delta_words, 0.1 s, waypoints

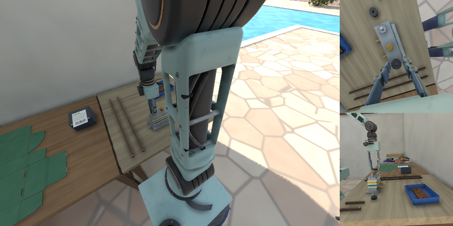R -95 476 417, 0 100 -1, 44 0 -90, 43. Camera 625, 0 77 64, 100 0 0

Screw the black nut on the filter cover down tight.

R right 0 ccw 29
